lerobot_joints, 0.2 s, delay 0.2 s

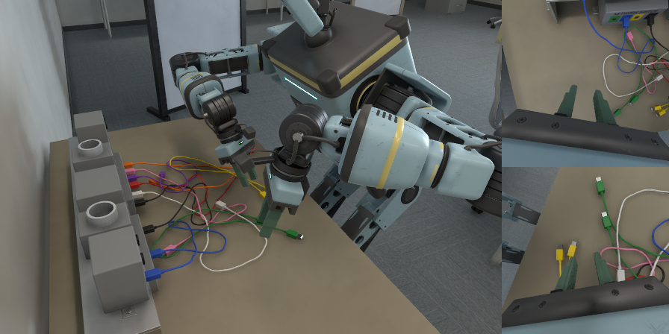R joints 113 22 -92 117 95 -66 -31, 340 34 75, -24 37 -90, 83 55 1, 32. L joints 151 79 -107 125 95 -81 26, 446 352 196, 27 -11 -96, -34 -94 1, 32. Torso joints 362. Base. Camera 700 862 680, -34 -77 -53, -91 41 0
{"right_j1.pos": 113.5, "right_j2.pos": 22.3, "right_j3.pos": -92.4, "right_j4.pos": 117.4, "right_j5.pos": 95.2, "right_j6.pos": -65.5, "right_j7.pos": -31.5, "right_grip.pos": 29, "left_j1.pos": 150.7, "left_j2.pos": 78.9, "left_j3.pos": -107.4, "left_j4.pos": 124.9, "left_j5.pos": 94.9, "left_j6.pos": -81.3, "left_j7.pos": 26.0, "left_grip.pos": 29, "t1.pos": 361.9, "forward.pos": 0.0, "left.pos": 0.0, "turn_left.pos": 0.0}

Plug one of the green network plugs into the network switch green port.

{"right_j1.pos": 113.5, "right_j2.pos": 22.4, "right_j3.pos": -92.4, "right_j4.pos": 117.4, "right_j5.pos": 95.3, "right_j6.pos": -65.5, "right_j7.pos": -31.5, "right_grip.pos": 29, "left_j1.pos": 150.7, "left_j2.pos": 78.8, "left_j3.pos": -107.4, "left_j4.pos": 124.8, "left_j5.pos": 95.0, "left_j6.pos": -81.4, "left_j7.pos": 26.0, "left_grip.pos": 29, "t1.pos": 361.9, "forward.pos": -13.2, "left.pos": 65.7, "turn_left.pos": 0.1}
